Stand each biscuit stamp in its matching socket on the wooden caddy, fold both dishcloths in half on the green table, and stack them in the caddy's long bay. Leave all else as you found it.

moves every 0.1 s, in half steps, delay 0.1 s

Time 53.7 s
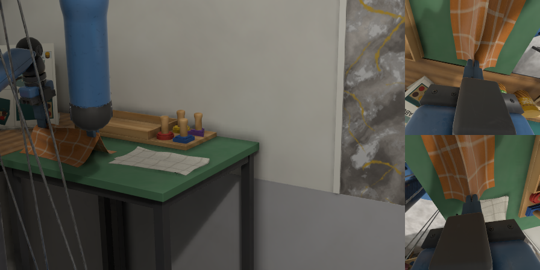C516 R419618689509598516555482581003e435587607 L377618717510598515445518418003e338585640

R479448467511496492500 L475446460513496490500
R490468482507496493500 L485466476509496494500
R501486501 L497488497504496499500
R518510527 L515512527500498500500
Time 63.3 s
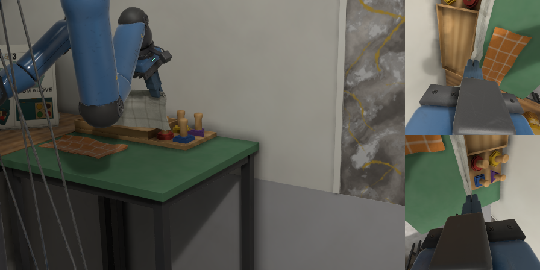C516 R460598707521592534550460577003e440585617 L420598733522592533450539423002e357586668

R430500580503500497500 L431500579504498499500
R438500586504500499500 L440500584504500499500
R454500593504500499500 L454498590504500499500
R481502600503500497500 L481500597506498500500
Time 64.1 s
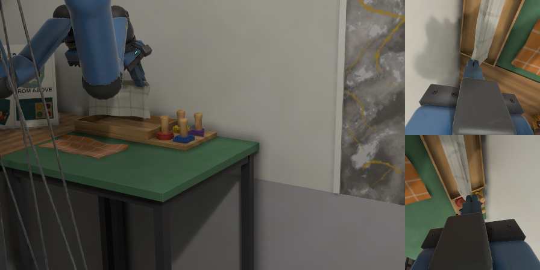C516 R456598748525589539548454574003e438573648 L415598775525589539452546425002e363581687

R556502585506500497500 L557500584506500497500
R546508570504500496500 L546508567506500497500
R535520550504500496500 L532518547506498497500
R518540524 L517538523
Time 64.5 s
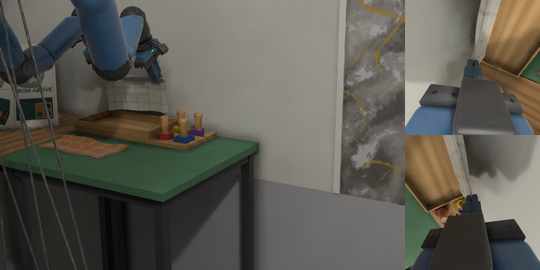C516 R464600761526587542547451573003e442566658 L424601788526587541453549426002e370575698

R504556501 L503554500504500499500
R490560479503500497500 L490558479504500499500
R479560464504500496500 L481558463506500497500
R475556457506500497500 L475554455506500497500
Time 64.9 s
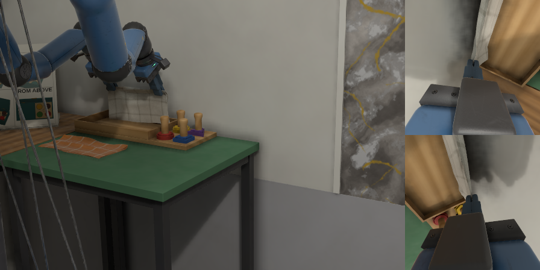C516 R463613758528586544546448572003e441570653 L422613785528586543454552428002e366578692

R472554454506500497500 L472552452506500497500
R472552454506500494500 L472550452507500496500
R472552454506500494500 L472550454507500496500
R474548456506500497500 L474548459506500497500
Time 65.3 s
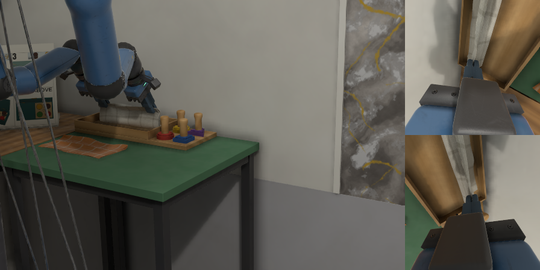C516 R456624749530582548545443569003e438577641 L416625775530583547455556431002e358584678

R475544460506500497500 L475542460504500496500
R478532466 L479530464503500497500
R483522472 L483520472
R490510484 L490510484
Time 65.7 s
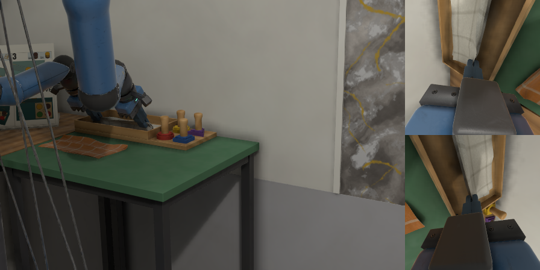C516 R451632740531581550544441568003e436581632 L411632766532581549456558432002e352586669

hold
hold
hold
R501500499500500500511 L500498500500500500512
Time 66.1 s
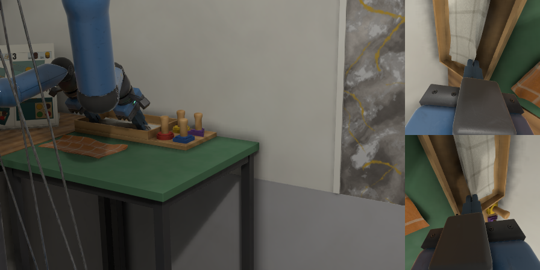C516 R451632740531581550544441568003e436581631 L411632766531581549456558432002e352586668

R501498499
R500496500 L500496500
R500496500 L500496500
R500496500 L500496500
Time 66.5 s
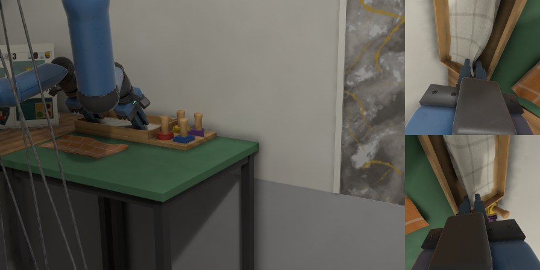C516 R451631740531581550544441568014e436581631 L411632766531581549456558432014e352586668

R499494499 L499496499
R492486489494500503500 L493486487496500504500
R485478476487500507500 L485476476490500507500
R482474470480502511500 L482472470483500511500
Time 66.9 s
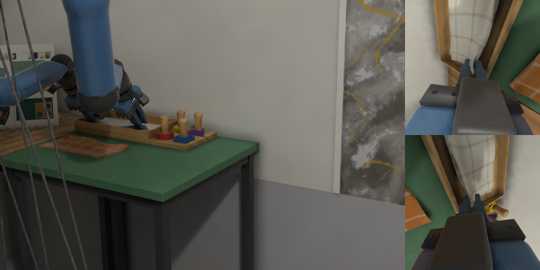C516 R450629738529584546545446571014e436582631 L409629764529584546454555430014e352586668

R479476467476502515518 L479474467477500514518
R472484460472500517500 L474484459473498518500
R465494450470498518500 L465496450469498520500
R457504442469498520500 L458504440469500520500
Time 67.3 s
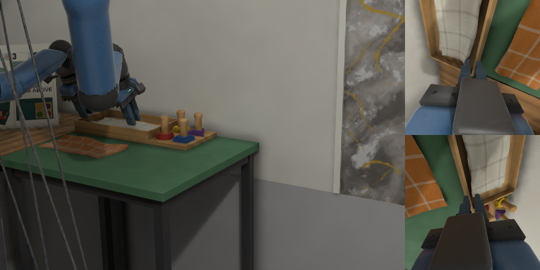C516 R443625729518594528551467579022e436581633 L403625755518594528450533420014e353586670

R454512439469500520500 L455512437469500520500
R464522452469500520500 L462522450469500520500
R476528467469500520500 L476528467469500520500
R489528486476500515500 L489528486474500517500
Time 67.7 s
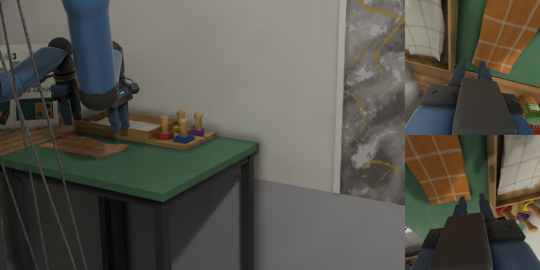C516 R435630718504600505553494584032e436580636 L395629744503600506447507416032e354586672

R499522499483500511500 L499524499483500511500
R500512500 L501512501491500506500
hold
R500498497500500500500
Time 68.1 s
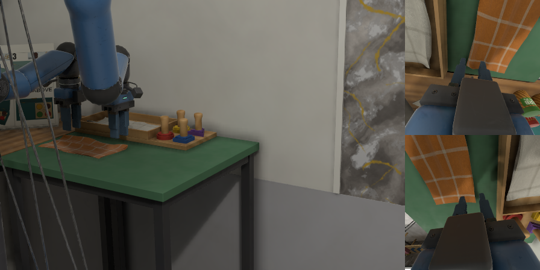C516 R435633718498600497554503584032e437578639 L395633744498600498446497416032e357585676

hold
R500500500
hold
hold
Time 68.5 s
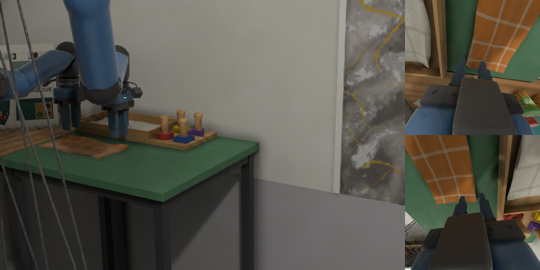C516 R435633718498600497554503584032e437578639 L395633743498600498446497416032e356585676

R500500500 L500500500
R500500500
hold
hold
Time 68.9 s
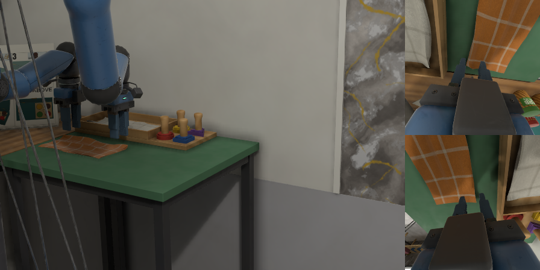C516 R435633718498600497554503584032e437578640 L395633743498600498446497416032e356585676

hold
R500514500497504503500 L501514504496502501500
R500528497496506504500 L501528507493504504500
R500530497494504503500 L500530506494504503500
R500526500496502501500 L500526503496502501500
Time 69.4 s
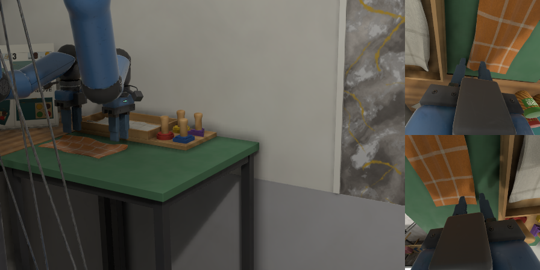C516 R435638717496600494556507583032e437577641 L395637745496600494445493417032e358584679

R500522500 L500522500
R499518499500500500492 L500518500500500500491
R497510497 L500510497
R496506496499500501484 L499506496500500500484
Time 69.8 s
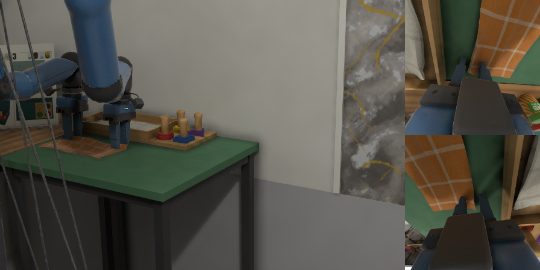C516 R435641717496600494556507582032e437577641 L395641745496600494445493417033e358584679

R496504493497500503500 L496506493496500501500
R493504490496500504480 L493504490494500503487
R493504490494500503500 L493504490494500503500
R493506490496500501495 L492506489
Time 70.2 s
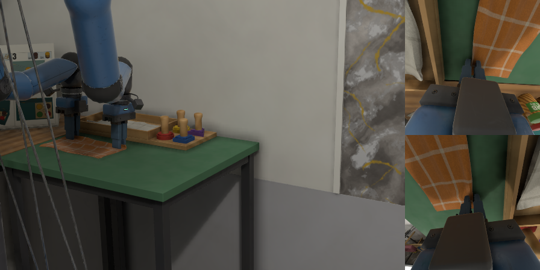C516 R434641716494600492556510582008e437577641 L394641744495600492445490417009e358584679

R493504490 L492506489
R493504487 L490504487
R493504487 L490504487
R494504489 L492504489
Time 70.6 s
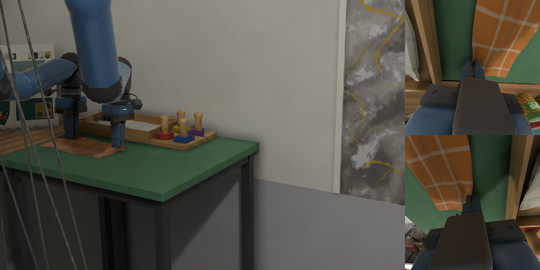C516 R433641715494599491556510582003e437578640 L393641742495599491444490418009e357584678

R496504490 L493504493499500501500
L496504496499500501495
hold
hold
